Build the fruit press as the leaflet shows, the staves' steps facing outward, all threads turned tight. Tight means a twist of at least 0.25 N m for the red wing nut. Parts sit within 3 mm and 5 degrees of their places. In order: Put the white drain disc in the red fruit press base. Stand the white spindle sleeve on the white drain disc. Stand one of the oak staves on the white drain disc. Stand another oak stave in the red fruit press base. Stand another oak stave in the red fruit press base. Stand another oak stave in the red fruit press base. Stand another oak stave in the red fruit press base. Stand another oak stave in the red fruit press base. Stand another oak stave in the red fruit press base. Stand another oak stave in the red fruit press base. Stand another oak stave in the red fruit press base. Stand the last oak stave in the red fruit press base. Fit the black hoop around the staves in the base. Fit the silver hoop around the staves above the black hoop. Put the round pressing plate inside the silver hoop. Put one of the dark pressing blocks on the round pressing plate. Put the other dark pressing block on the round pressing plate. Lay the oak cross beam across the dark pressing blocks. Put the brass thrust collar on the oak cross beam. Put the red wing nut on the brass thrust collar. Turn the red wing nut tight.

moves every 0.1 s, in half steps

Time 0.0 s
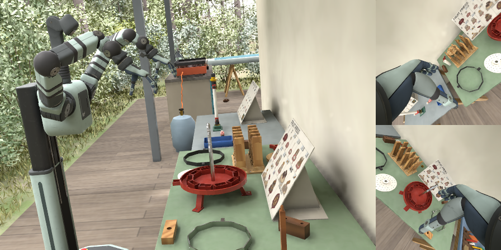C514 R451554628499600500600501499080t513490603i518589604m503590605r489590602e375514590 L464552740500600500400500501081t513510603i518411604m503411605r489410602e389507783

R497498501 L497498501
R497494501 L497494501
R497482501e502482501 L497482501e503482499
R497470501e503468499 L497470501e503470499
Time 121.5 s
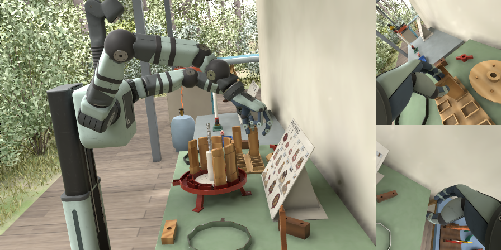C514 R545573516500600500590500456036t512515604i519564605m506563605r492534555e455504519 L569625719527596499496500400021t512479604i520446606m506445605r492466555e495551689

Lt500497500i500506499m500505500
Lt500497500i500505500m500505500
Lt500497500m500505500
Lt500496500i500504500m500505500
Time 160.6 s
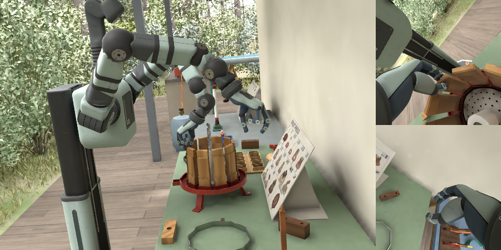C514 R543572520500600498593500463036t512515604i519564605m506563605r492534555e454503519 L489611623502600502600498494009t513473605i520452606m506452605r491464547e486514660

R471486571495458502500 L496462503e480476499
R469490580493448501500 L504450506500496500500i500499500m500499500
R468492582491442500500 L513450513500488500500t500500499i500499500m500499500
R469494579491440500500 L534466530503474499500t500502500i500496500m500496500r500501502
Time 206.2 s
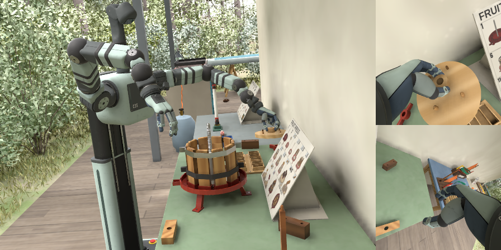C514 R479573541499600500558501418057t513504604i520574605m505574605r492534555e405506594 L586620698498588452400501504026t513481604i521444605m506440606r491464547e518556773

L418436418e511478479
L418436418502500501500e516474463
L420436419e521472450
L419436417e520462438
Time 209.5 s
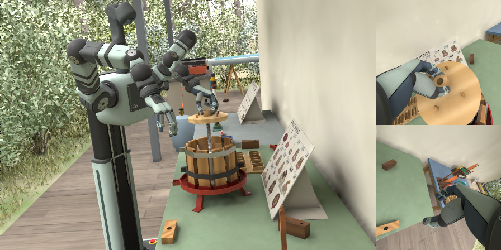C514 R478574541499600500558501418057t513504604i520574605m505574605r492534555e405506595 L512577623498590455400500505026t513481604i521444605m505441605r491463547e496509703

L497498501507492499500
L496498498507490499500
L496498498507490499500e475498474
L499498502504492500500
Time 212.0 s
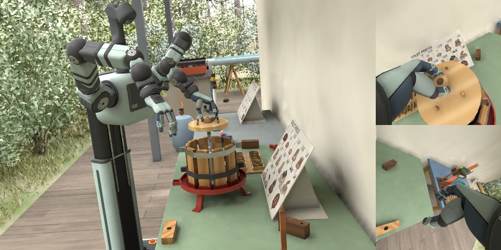C514 R478574541499600500558501418057t513504604i520574605m505574605r492534555e405506594 L512585622502592461400500495026t513481605i520444605m505441605r491463547e491510696

L498564504
L498584504
L498588504
L498578504
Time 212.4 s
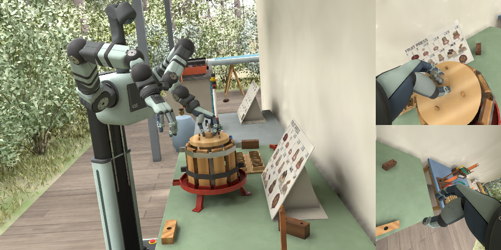C514 R478574541499600500558501418057t513504604i520574605m505574605r492534555e405506594 L512602622502592461400500495026t513481605i520444605m505441605r491463547e494519690

L498556504500500500500
L500534504
L500516504
hold
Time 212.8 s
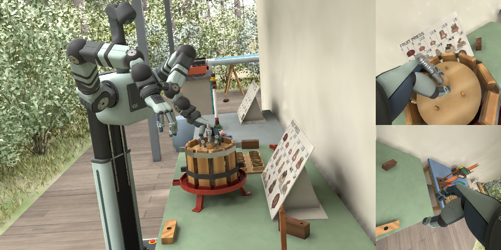C514 R478574541499600500558501418057t513504604i520574605m505574605r492534555e405506595 L512611622502592461400500495026t514481605i520444605m505441605r491463547e495524687

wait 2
Lt501485496i499506498m500509496
L498498504t500495499i500502500m500503499
Lt500501500i500499500m500499500
L499494502
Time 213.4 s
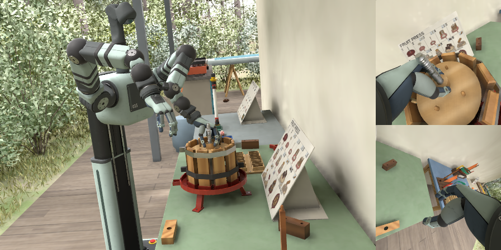C514 R478574541499600500558501418057t513504604i520574605m505574605r492534555e405506594 L512611622502592461400500495029t514483605i520442606m505440605r491463547e495524687

L499478502t500501500i500499500m500499500
L500458504i500499500
L508440515500498500500t500503500i500497500m500497500
L519434530500494500500t499505500i500492500m500494500r500501502
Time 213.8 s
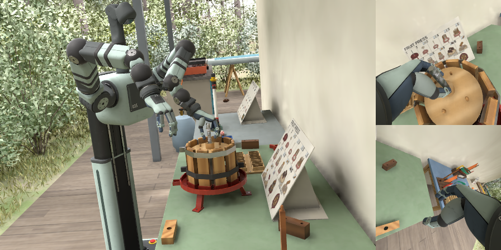C514 R478574541499600500558501418057t513504604i520574605m505574605r492534555e405506595 L513601624502592461400500494033t514485605i520440606m505437605r491463547e494519690

L537456555500490500500t499508500i500490500m500491500r500502505
L555486577502488501500t499509500i500489500m500490500r500502505e542488555
L568512592502486501500t499508500i500491500m500492500r500502505
L573528599502484501500m500496500r500501504
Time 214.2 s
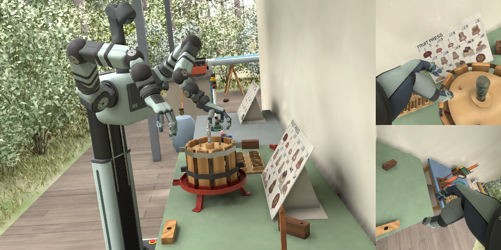C514 R478574541499600500558501418057t513504604i520574605m505574605r492534555e405506594 L524599638505592462401499486053t513493605i520429606m505427605r491466552e502515702

L572532601503482499500
L571532600503482499500
L571530600502480501500r500500501
L572532601502478501500e540524563
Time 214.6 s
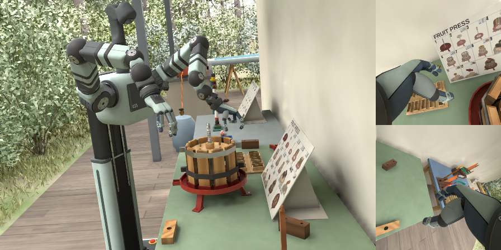C514 R478574541499600500558501418057t513504604i520574605m505574605r492534555e405506594 L542607662510593465405499470057t512496605i520426606m505426605r492466555e511517715

L572532601503478499500e537528564
L572532601503478499500
L573530599502478501500
L571530598502478501500
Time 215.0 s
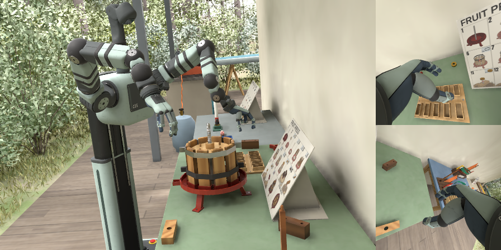C514 R478574541499600500558501418057t513504604i520574605m505574605r492534555e405506594 L556613681515593468410499457057t512496605i520426606m505426605r492466555e517523730

L571530600502476501500
L572532601502476501500
L573532599503478499500
L571530598503480499500e512536547
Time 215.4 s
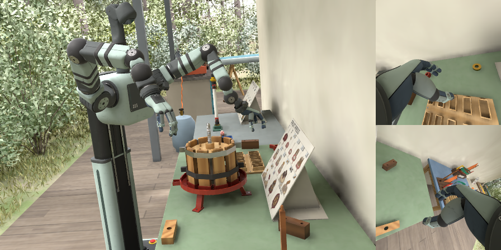C514 R478573541499600500558501418057t513504604i520574605m505574605r492534555e405506594 L574621705520594473420500440057t512496605i520426606m505426605r492466555e521528741

L571530600502480501500e512538544
L572530601502480501500e510538534
L571532598502482501500
L570530598502484501500
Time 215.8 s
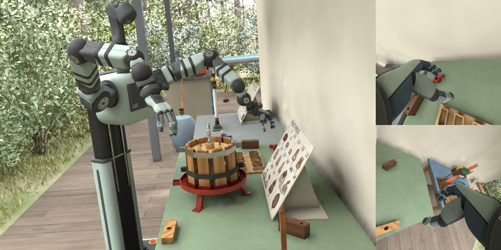C514 R478573541499600500558500418057t513504604i520574605m505574605r492534555e405506594 L589627724522595476428499431057t512496605i520426606m505426605r492466555e523536750

L566528591500486500500
L558528581501488498500
L543528562501492498500
L527524540500494500500
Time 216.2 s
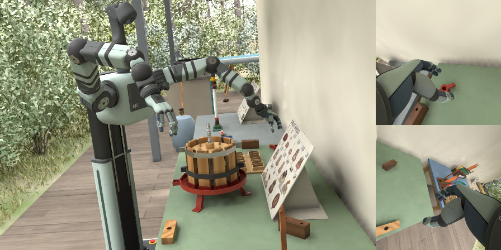C514 R479573541499600500558500418057t513504604i520574605m505574605r492534555e405506594 L602635743523595479435499424057t512496605i520426606m505426605r492466555e524545752

L513518522
L503512508
L499506502
hold
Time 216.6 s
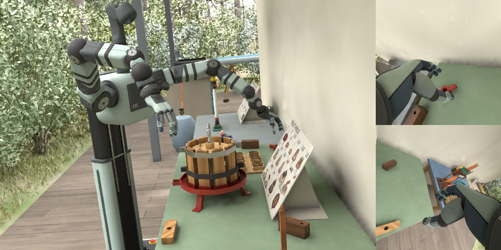C514 R478573541499600500558501418057t513504604i520574605m505574605r492534555e405506594 L604638744523595479435499424057t512496605i520426606m505426605r492466555e525548751

hold
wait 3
L495498497
hold
L496496498
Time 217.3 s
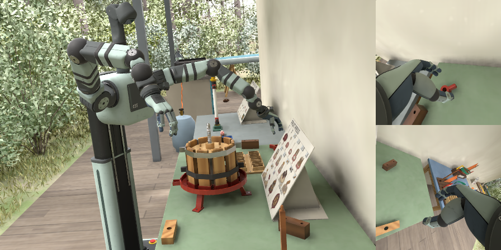C514 R478573541499600500558500418057t513504604i520574605m505574605r492534555e405506594 L604638744524595479435499424057t512496605i520426606m505426605r492466555e525548751

hold
hold
hold
B502495507
